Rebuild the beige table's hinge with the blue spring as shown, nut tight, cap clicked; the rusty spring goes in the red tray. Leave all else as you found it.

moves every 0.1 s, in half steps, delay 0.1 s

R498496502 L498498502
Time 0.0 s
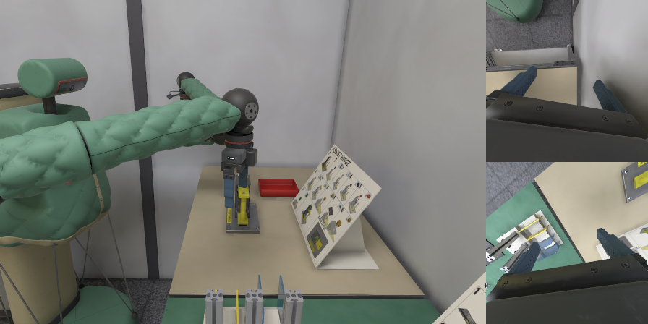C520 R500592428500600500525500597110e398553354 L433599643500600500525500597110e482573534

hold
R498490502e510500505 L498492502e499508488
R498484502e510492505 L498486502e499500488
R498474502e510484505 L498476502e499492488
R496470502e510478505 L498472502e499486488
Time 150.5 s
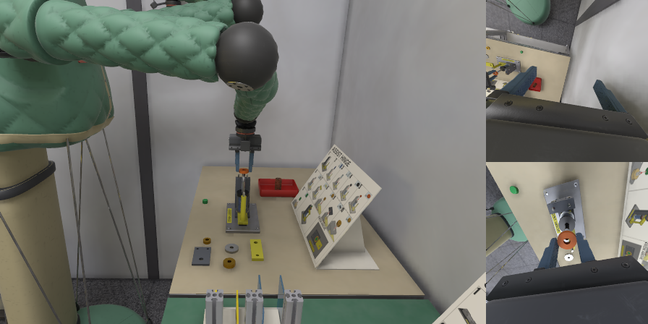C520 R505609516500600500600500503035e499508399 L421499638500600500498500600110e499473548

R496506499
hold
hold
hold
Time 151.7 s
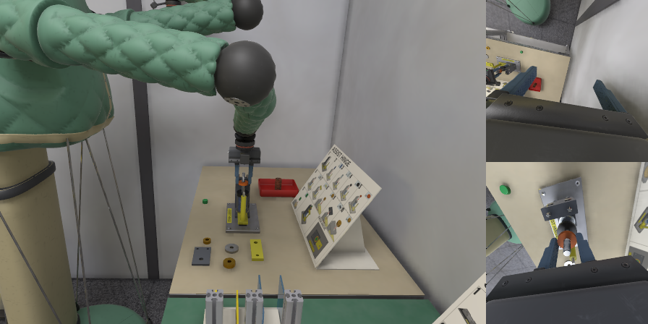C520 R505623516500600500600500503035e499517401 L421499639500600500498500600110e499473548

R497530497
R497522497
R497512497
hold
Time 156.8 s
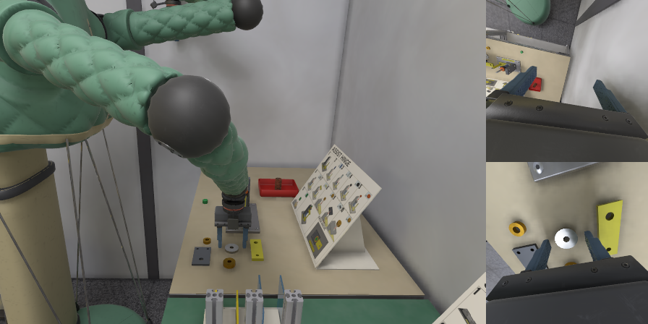C520 R497655465500600500600500503066e480529362 L422499638500600500498500600110e499473547

hold
R498498502
hold
hold
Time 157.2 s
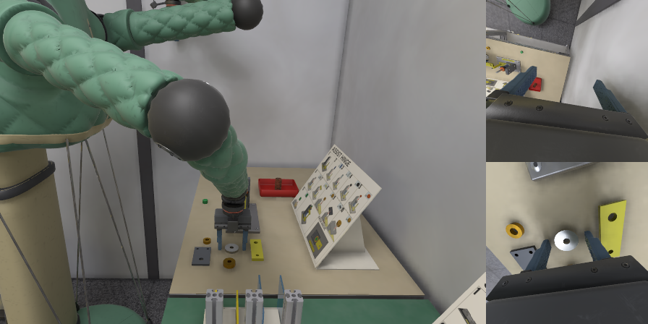C520 R497656465500600500600500503066e480529362 L421499638500600500498500600110e499473548

hold
R498496500500500500460
R498496500500500500460
R498496502500500500460
R498498502500500500460
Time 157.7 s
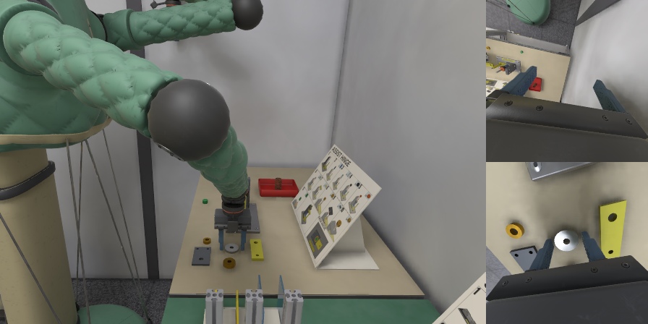C520 R497656465500600500600500503043e480529362 L421499638500600500498500600110e499473548

R498498502500500500490
R498498500500500500490
R498488500500500500490
R498472500
R500444502
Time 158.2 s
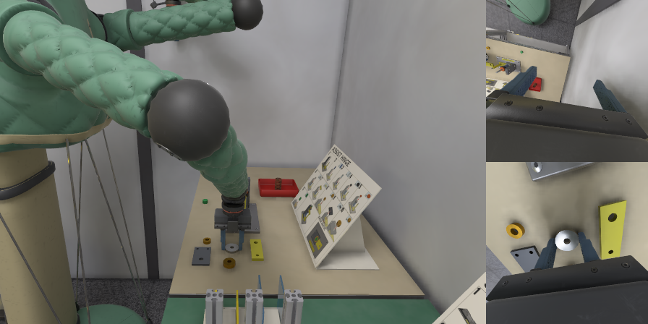C520 R497654465500600500600500503043e480528361 L421499638500600500498500600110e499473548

R498414502e503452486
R498396500e502440482
R498386500e500436482
R498388502e500440484
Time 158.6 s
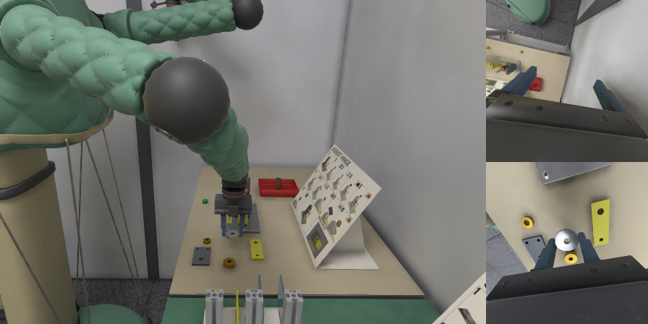C520 R497637465500600500600500503043e479517357 L421499638500600500498500600110e499473548

R499388506e501440488
R500392518e506446499
R504396540e518452520
R507416563e533466546
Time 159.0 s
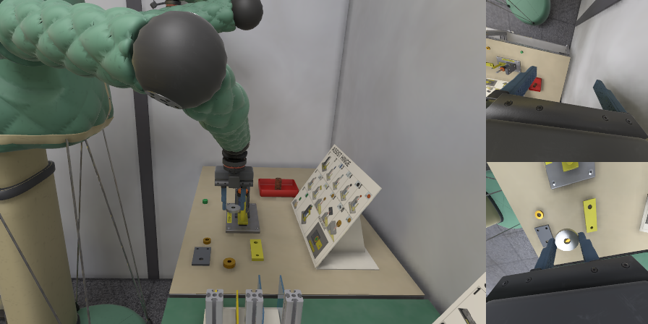C520 R498615467500600500600500503043e480505355 L421499638500600500498500600110e499473548

R510438586e546482572
R513464601e552494587
R513480607
R515494610
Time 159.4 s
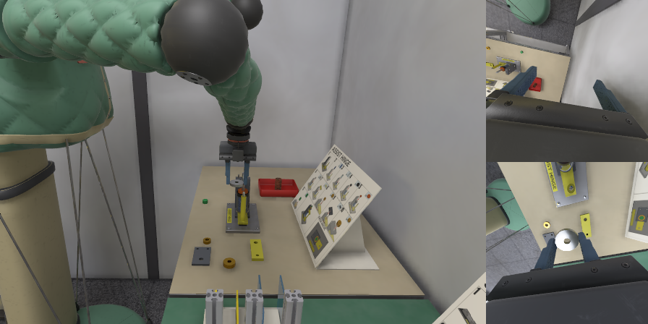C520 R500604484500600500600500503043e489502371 L422499638500600500498500600110e499473547

R512496611
R513496607e540514605
R513498601
R509506582
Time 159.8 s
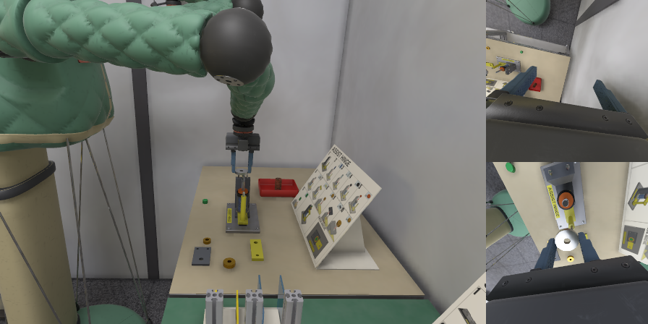C520 R504604507499600500600501503043e498504392 L422499638500600500498500600110e499473548

R504520548
R502522519
hold
hold
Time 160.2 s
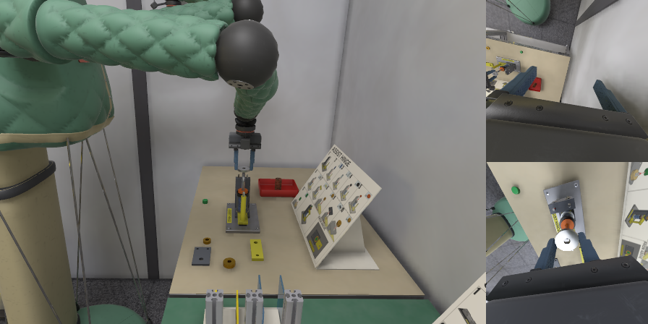C520 R505608517500600500600500503043e499507399 L421499639500600500498500600110e499473547

R497496497
hold
hold
hold
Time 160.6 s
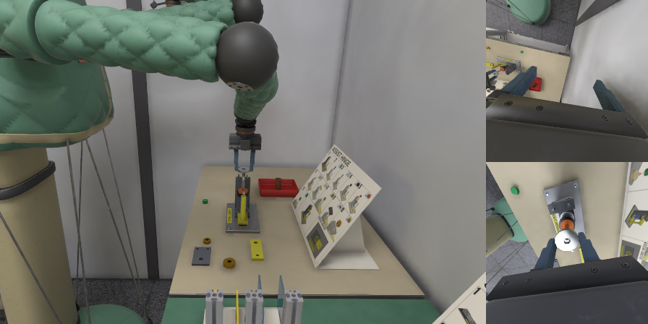C520 R505608516500600500600500503043e499507399 L421499638500600500498500600110e499473548

R497498497
hold
hold
R497496497
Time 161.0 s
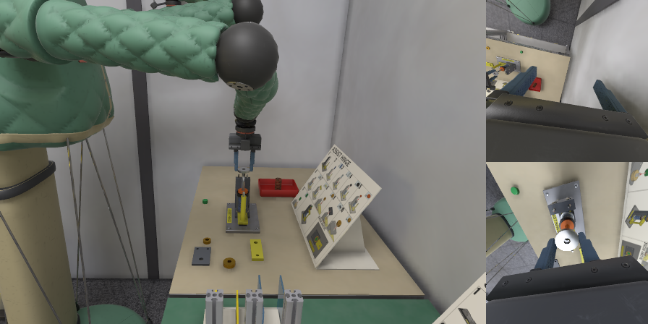C520 R505608516500600500600500503043e499507399 L421499639500600500498500600110e499473548

hold
hold
R498500498
R498504498
R498508498
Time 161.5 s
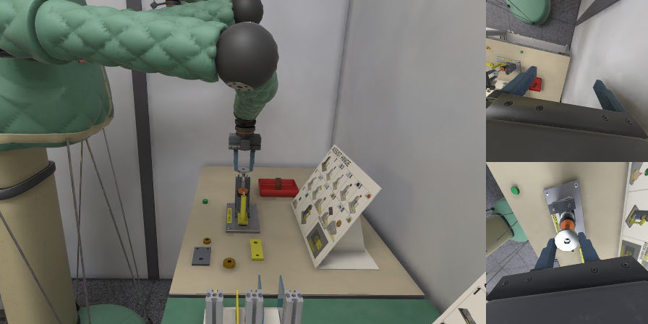C520 R505609516500600500600500503043e499508399 L421499639500600500498500600110e499473548

R498510498
hold
R497500497
hold
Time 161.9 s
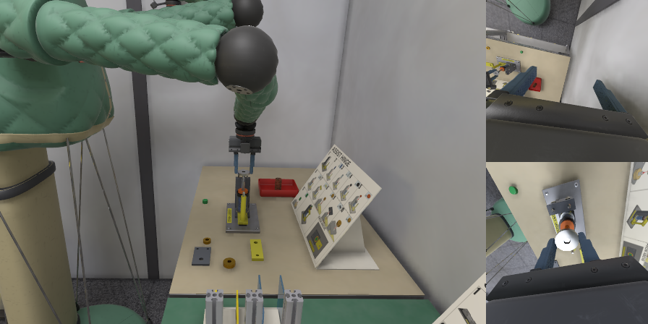C520 R505611516500600500600500503043e499509399 L421499638500600500498500600110e499473548

hold
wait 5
R497512497
R497530497
R497548497
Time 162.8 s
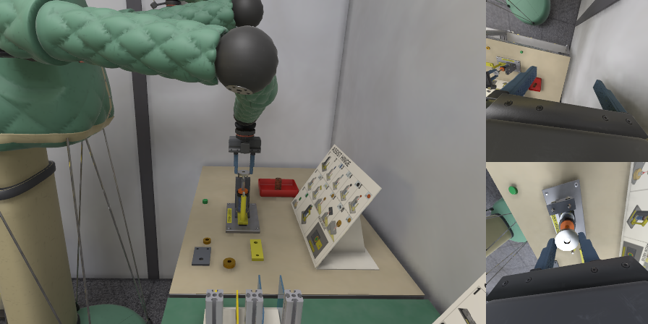C520 R505612516500600500600500503043e499511399 L421499639500600500498500600110e499473548

R497556497
R497548497
R497536497
R497526497
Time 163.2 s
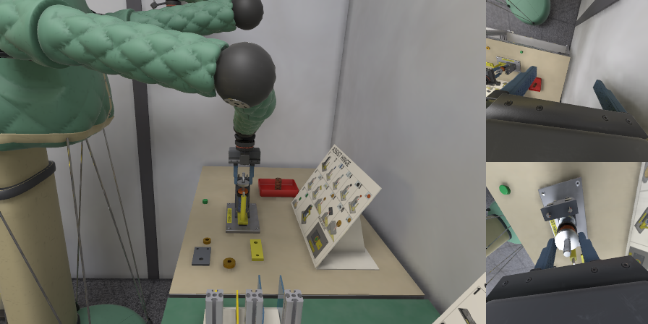C520 R505623516500600500600500503043e499517401 L421499639500600500498500600110e499473548

R497522497e501514513
R497512497e502508511
hold
hold
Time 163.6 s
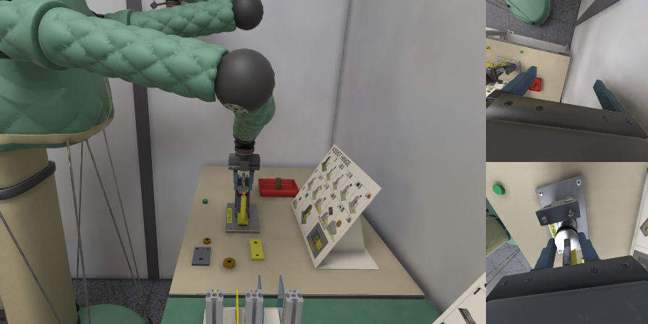C520 R505627516500600500600500503043e499518402 L421499639500600500498500600110e499473548

hold
R497500495500500500515
hold
hold
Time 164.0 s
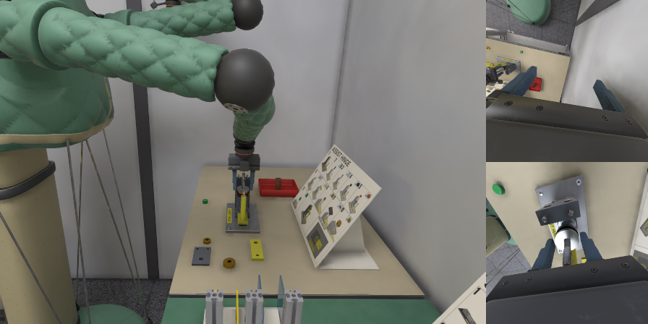C520 R505627516500600500600500503058e499519401 L421499638500600500498500600110e499473547

R498496500
R498490500
R498480500
R498462500
R498444498
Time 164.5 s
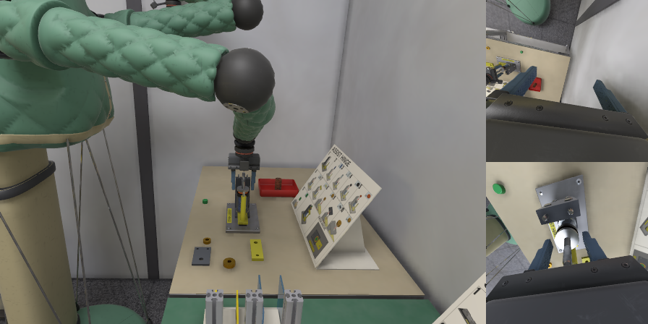C520 R505625516500600500600500503058e499517401 L421499639500600500498500600110e499473548

R498428498
R498420498
R501424484
R508438457
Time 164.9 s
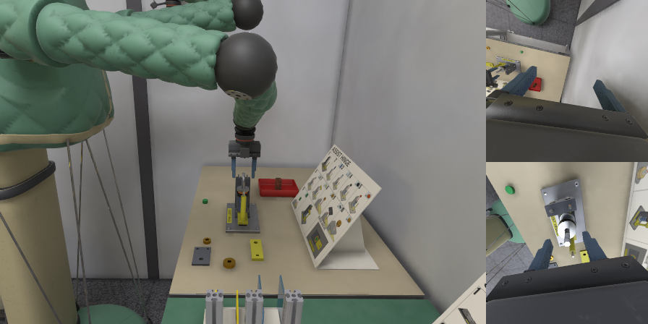C520 R505611516500600500600500503058e499508397 L421499638500600500498500600110e499473548

R514460425e482470433
R520480398e473476416
R523494384
R525498378
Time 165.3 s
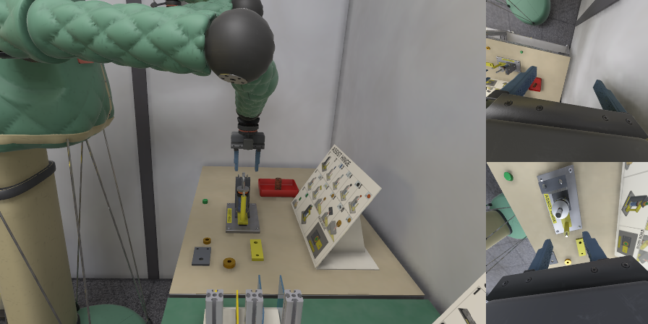C520 R508604500500600500600500503058e494502380 L421499638500600500498500600110e499473547

R524502380
R524510382e454500412
R521532394e461510434
R520560408
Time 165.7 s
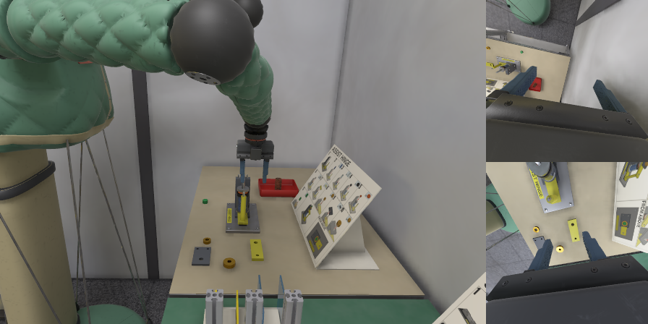C520 R514606476500600501600500503058e484501361 L421499638500600500498500600110e499473548

R512588435498498500500
R509602461
R501614484e506566520
R499618496e512566531
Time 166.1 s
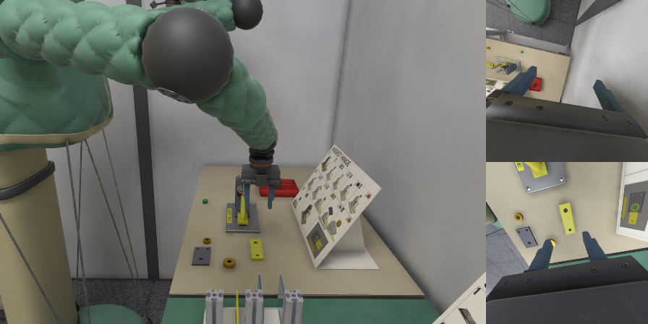C520 R517624464500600500600500504058e481512358 L421499638500600500498500600110e499473548

R498600502
R497576503
R498544502
R498516502
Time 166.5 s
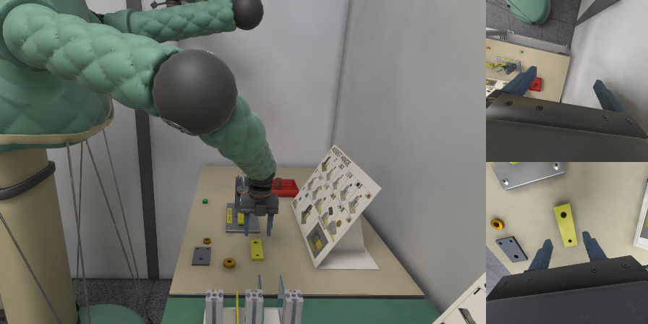C520 R517644463500600500600500504058e482521362 L422499638500600500498500600110e499473548

hold
hold
hold
hold
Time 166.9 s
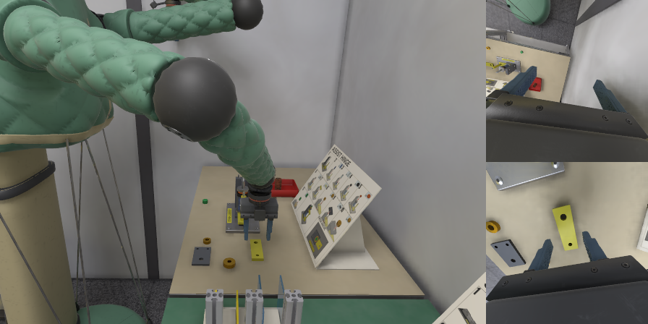C520 R517645463500600500600500504058e482522362 L421499638500600500498500600110e499473548

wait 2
R498498502
hold
R498496502
R500496502
hold
R498500502
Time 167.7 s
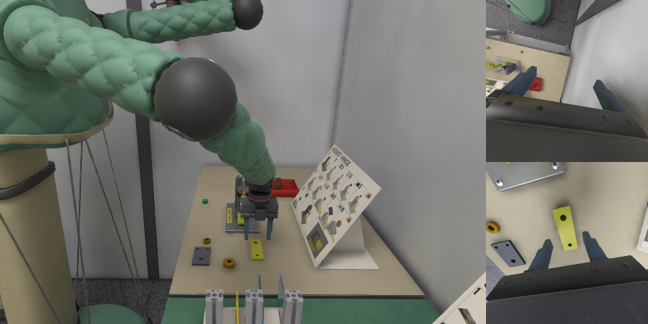C520 R517645464500600500600500504058e482522363 L421499638500600500498500600110e499473548

R498510500
R498522502
R496536501
R496544501
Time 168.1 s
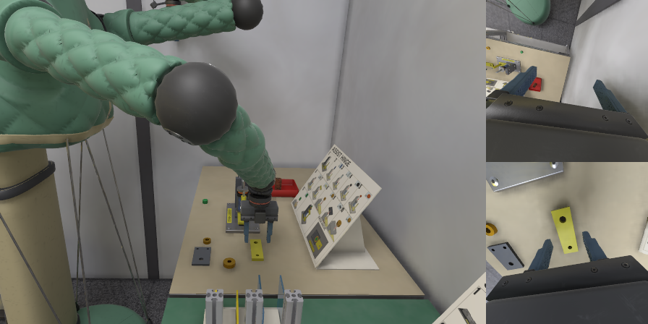C520 R517649464500600500600500504058e482525364 L421499638500600500498500600110e499473548

R498538500
R500522500
R498508502
Re506502511
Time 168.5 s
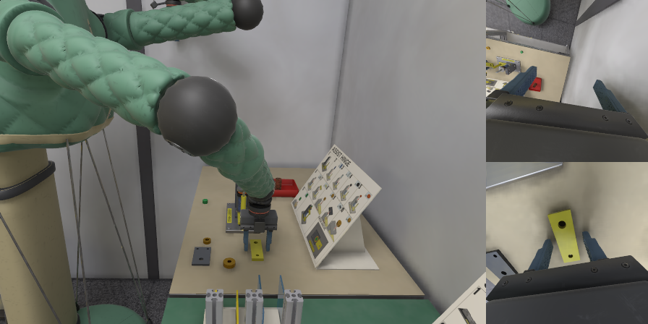C520 R517655464500600500600500504058e482529366 L421499638500600500498500600110e499473548

hold
hold
R498498500500500500460
R498498500500500500460
R498496500500500500460
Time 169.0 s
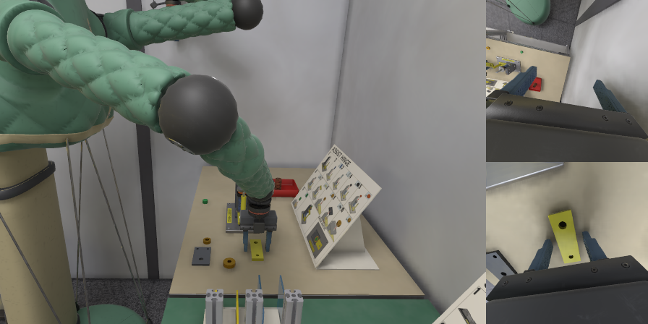C520 R517656464500600500600500504058e483528366 L421499638500600500498500600110e499473548

R498496500500500500460
R498496500500500500465
hold
R498494502
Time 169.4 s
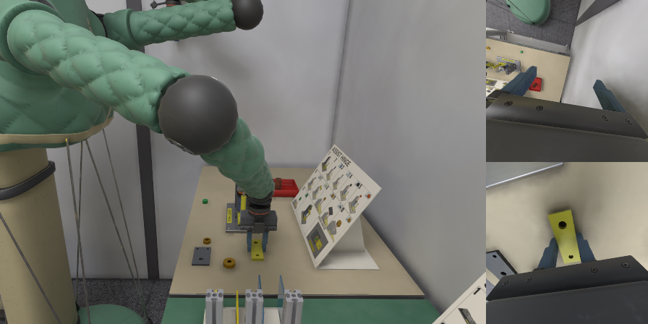C520 R517656464500600500600500504035e483528366 L421499638500600500498500600110e499473548

R498478502
R498456502
R498424500
R498398500e500446480
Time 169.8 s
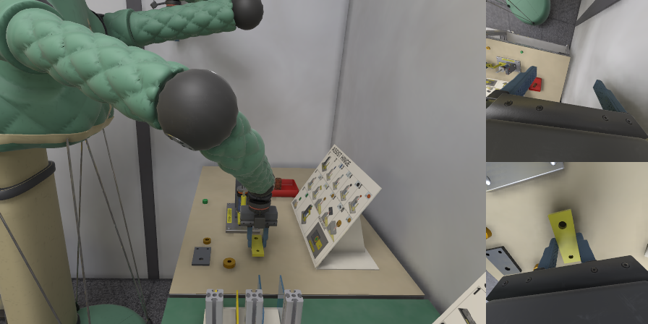C520 R517648464500600500600500504035e482524363 L421499638500600500498500600110e499473548

R498382500e500438480
R497382503500500500500e500442484
R496380507e499440485
R495388515e504446499
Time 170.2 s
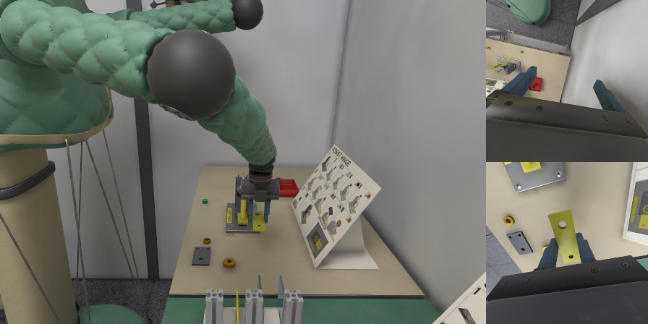C520 R517624464501600500600499504035e481510358 L421499638500600500498500600110e499473548

R488396536e513456515
R482410562e525468536
R475436587e539482564
R471458604e547492582
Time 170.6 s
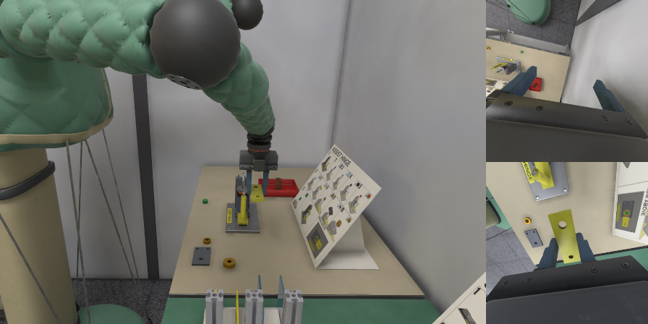C520 R514606475500600500600500504035e485501363 L421499638500600500498500600110e499473548

R467480612
R470494610
R469498612
R472500600
